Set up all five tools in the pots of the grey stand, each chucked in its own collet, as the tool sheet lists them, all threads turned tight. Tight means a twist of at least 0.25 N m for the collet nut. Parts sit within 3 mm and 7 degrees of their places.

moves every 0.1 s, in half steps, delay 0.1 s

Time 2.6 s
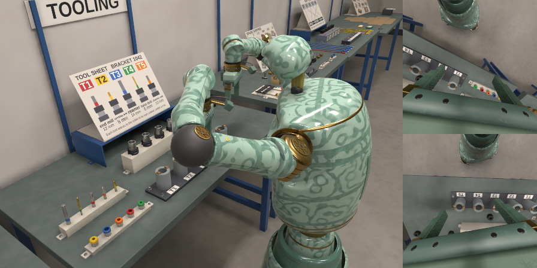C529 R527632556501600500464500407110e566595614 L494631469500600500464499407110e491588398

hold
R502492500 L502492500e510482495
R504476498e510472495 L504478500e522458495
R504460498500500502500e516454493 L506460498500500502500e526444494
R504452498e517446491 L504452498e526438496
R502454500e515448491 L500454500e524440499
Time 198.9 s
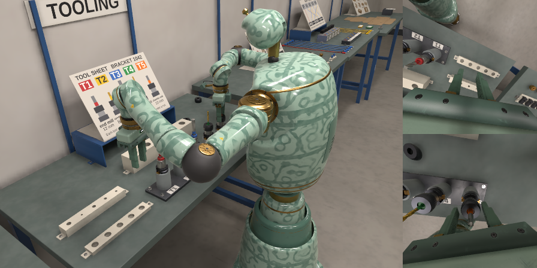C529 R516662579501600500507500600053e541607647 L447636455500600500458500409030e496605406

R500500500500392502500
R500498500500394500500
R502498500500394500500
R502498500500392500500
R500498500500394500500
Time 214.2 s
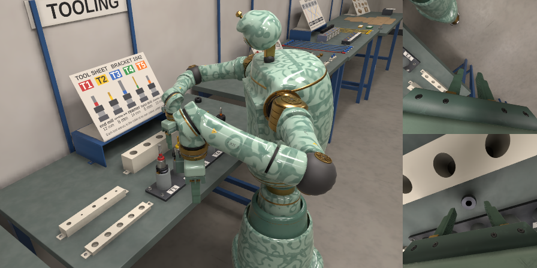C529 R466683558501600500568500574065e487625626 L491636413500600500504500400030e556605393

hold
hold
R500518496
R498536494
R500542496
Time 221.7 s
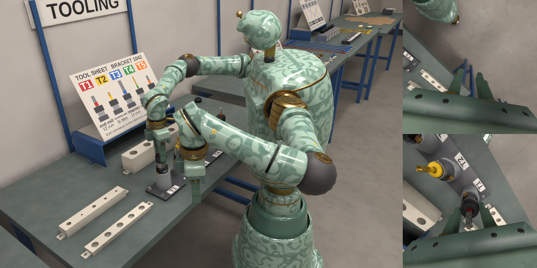C529 R456661500500600500538500407041e482596566 L491636413500600500504500400030e556605393

R500502500500602500500
R500502500498604500500
R500502502498604502500
R500502502498604502500
R500502502498604500500
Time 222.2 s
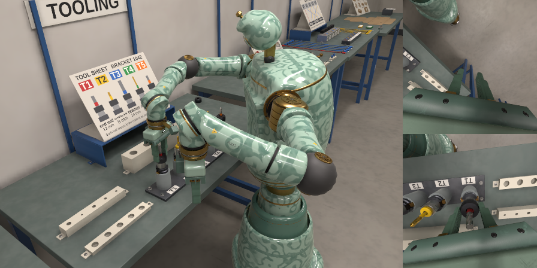C529 R456661500500600501436500423041e482597567 L491636413500600500504500400030e556605393

R500502502498606500500e496516502
R500502502498606500500
R498502502498604502500
R498502502500604502500
R498502502500604500500
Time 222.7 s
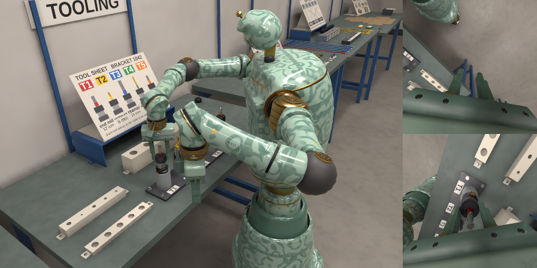C529 R457662500500600500400500503041e482600567 L491636413500600500504500400030e557605393

R498500502498602502500
R498500502498604502500e496518504
R498500502500604500500
R500500502500604500500
R500500502500604502500
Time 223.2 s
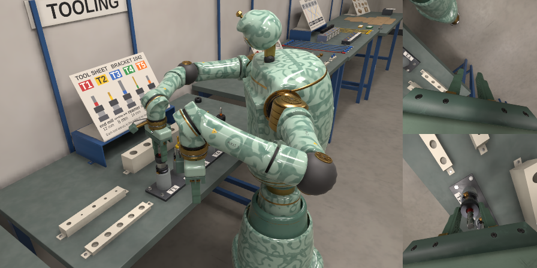C529 R456662500500600500448500586041e481603567 L491636413500600500504500400030e557605393

R500500502498602500500
R500500502498602500500
R500500500498604500500
R500500500500604500500
R500500500498602500500e500522502
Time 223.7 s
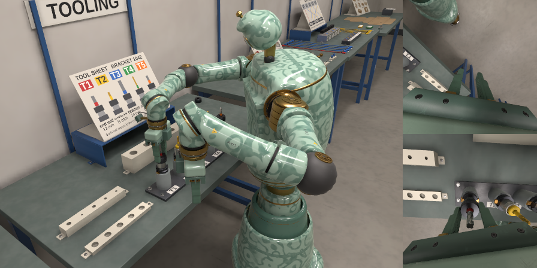C529 R457662500500600501544500590041e481606568 L491636413500600500504500400030e557605393

R500500500498604502500
R500500500498604502500
R500500500498604500500
R500500500498602500500
R500500500498602502500
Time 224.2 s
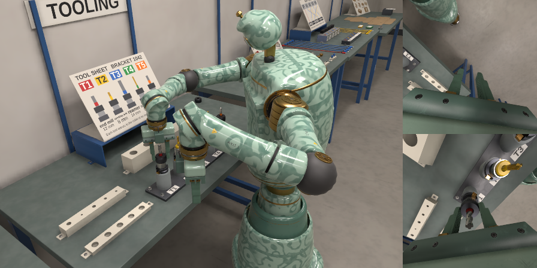C529 R457662500500600501600500502041e481612567 L491636413500600500504500400030e557605393

R500500500498602502500
R500500500498600500500
R500500500498590500500e504524496
R500500500498578500500e504528492
R498498500500564500500
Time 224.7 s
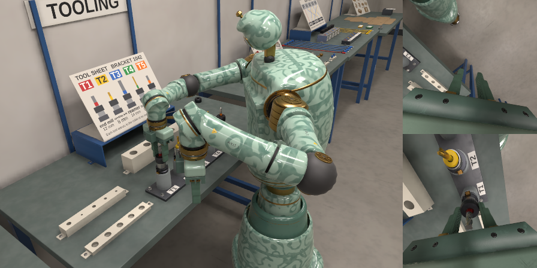C529 R457662500500600501564501423041e482618566 L491636413500600500504500400030e557605393

R498498500500536500500
hold
hold
hold
R500500500500500500512
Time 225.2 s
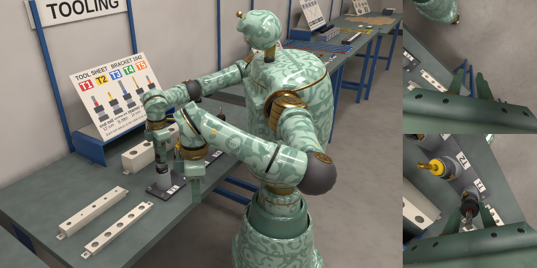C529 R456662500500600501551501414040e483622564 L491636413500600500504500400030e556605393

hold
hold
hold
R502500500500488500500
R502500500500450500500e495482510
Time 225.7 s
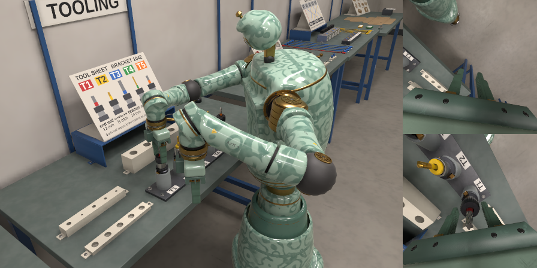C529 R456662500500600501551501414053e483622564 L491636413500600500504500400030e556605393

R502500502500414500500e489464515
R502498502500400500500
R500498502500398500500
R500498500500396500500
R502498500502396500500
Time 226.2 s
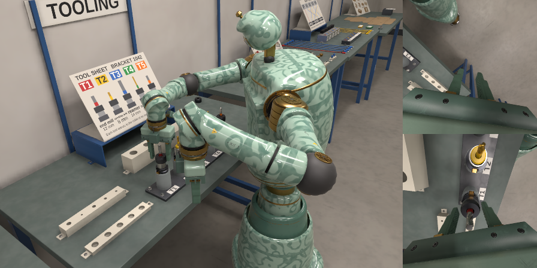C529 R456662500500600500598500482053e482615567 L491636413500600500504500400030e556605393

R502498502502396500500
R500498500500398500500
R500500500500398500500
R500500502502396500500
R502498502502398500500
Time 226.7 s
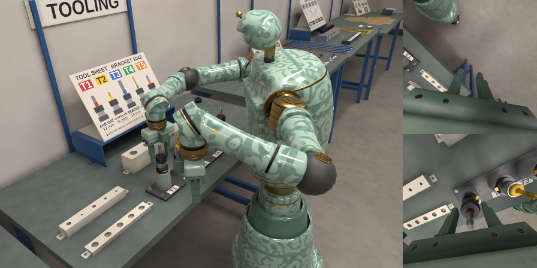C529 R456662500500600501560500580053e481608567 L491636413500600500504500400030e556605393

R502498500500398500500
R500500500500396500500
R500498502502396500500
R500498500502398500500
R500498500500398500500
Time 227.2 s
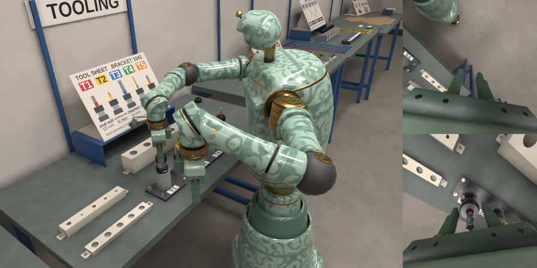C529 R456662500500600501465499594053e481603567 L491636413500600500504500400030e556605393

R502500502500398500500
R502498502500398500500
R500498500502396500500
R500500500502396500500
R500500500500398500500e500496502
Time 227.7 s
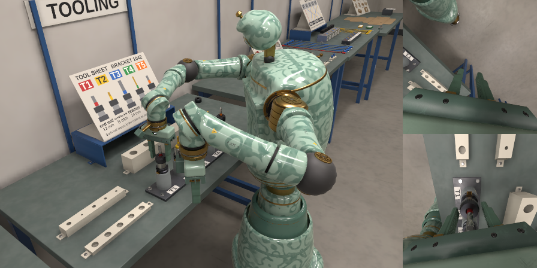C529 R456662500499600501402499522053e482600567 L491636413500600500504500400030e556605393

R502498500500396498500
R502498502502396500500
R500500500502398500500
R500498500500396500500
R502498502500396500500
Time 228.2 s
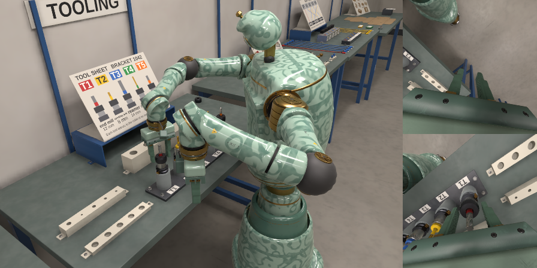C529 R456662500500600500429500429053e482598567 L491636413500600500504500400030e556605393

R502500502502398500500
R500500500502398500500
R500498500502398498500
R500498500502396500500
R502500500500396500500e500498502
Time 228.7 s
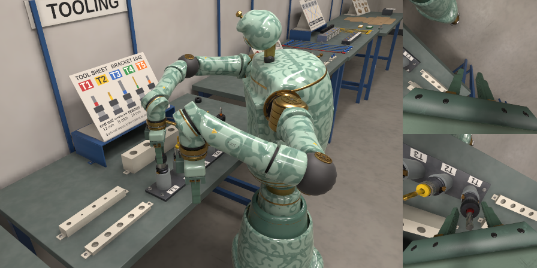C529 R456662500500600501521501402053e483595566 L491636413500600500504500400030e556605393

R502498502500408500500
R500498502502446500500
hold
R502500500500498500500
R500500500500500500460
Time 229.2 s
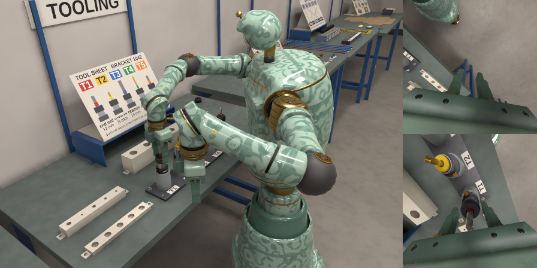C529 R456662500500600501561501421053e483595566 L491636413500600500504500400030e556605393

R500498500500502500460
R500498502500502500460
hold
R500498502500510500500
R500498500498548500500
